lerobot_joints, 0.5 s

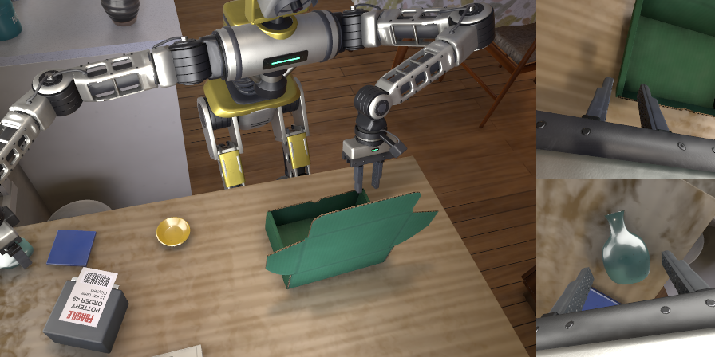R joints 119 94 -121 57 -91 87 -156, 269 -709 35, 0 0 -100, -87 -49 0, 92. L joints 122 32 -115 121 -93 68 -96, 425 92 123, 38 -2 -93, -6 -100 0, 34. Torso joints 296. Base. Camera 882 -389 952, -53 26 -81, 36 93 6
{"right_j1.pos": 119.2, "right_j2.pos": 94.2, "right_j3.pos": -121.2, "right_j4.pos": 56.8, "right_j5.pos": -90.6, "right_j6.pos": 87.2, "right_j7.pos": -155.8, "right_grip.pos": 84, "left_j1.pos": 121.7, "left_j2.pos": 31.9, "left_j3.pos": -114.7, "left_j4.pos": 120.5, "left_j5.pos": -92.9, "left_j6.pos": 67.8, "left_j7.pos": -95.6, "left_grip.pos": 31, "t1.pos": 295.5, "forward.pos": 0.0, "left.pos": 0.0, "turn_left.pos": 0.0}

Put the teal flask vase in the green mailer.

{"right_j1.pos": 116.4, "right_j2.pos": 93.5, "right_j3.pos": -124.2, "right_j4.pos": 56.0, "right_j5.pos": -86.9, "right_j6.pos": 82.6, "right_j7.pos": -156.6, "right_grip.pos": 84, "left_j1.pos": 121.7, "left_j2.pos": 31.9, "left_j3.pos": -114.7, "left_j4.pos": 120.5, "left_j5.pos": -92.9, "left_j6.pos": 67.8, "left_j7.pos": -95.6, "left_grip.pos": 31, "t1.pos": 295.6, "forward.pos": 0.0, "left.pos": 0.1, "turn_left.pos": 0.0}
